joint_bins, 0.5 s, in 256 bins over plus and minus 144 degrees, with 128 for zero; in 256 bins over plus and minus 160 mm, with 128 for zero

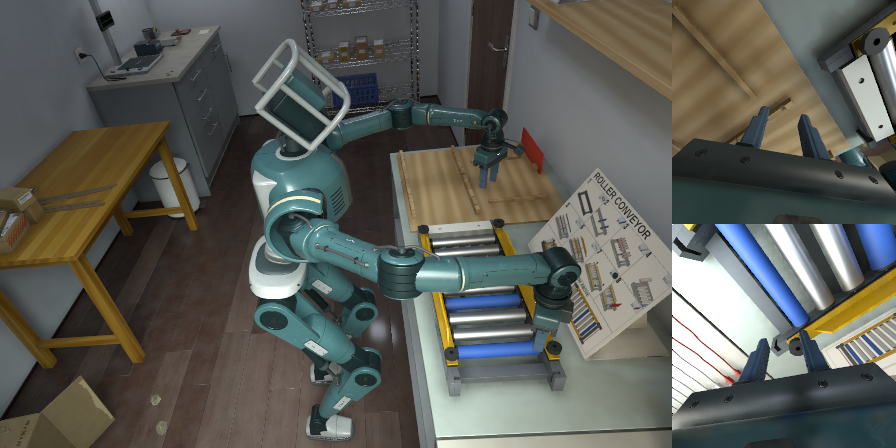R joints 106 47 -118 58 -72 83 -148, 562 -427 129, -1 0 -100, 42 91 -1, 42. L joints 93 24 -89 58 -88 93 -15, 599 181 140, -1 -1 -100, -76 -65 1, 42. Torso joints 341. Base. Camera 224 -1063 972, -8 79 -61, 99 2 -12

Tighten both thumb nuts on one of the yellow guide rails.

124 121 129 115 130 129 125 98 128 124 128 126 128 128 166 97 128 128 128 128
